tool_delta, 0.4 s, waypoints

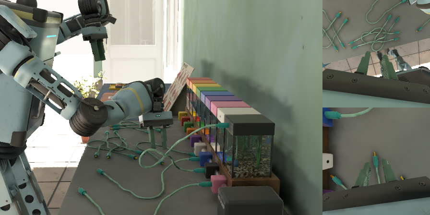R -5 413 1416, 12 94 -32, -94 0 -35, 30. L -242 121 1660, 20 98 -8, -39 0 -92, 30. Base. Camera 1294, 0 19 98, 100 -1 0

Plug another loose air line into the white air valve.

R487495545498500507500 L500500500 B500500500
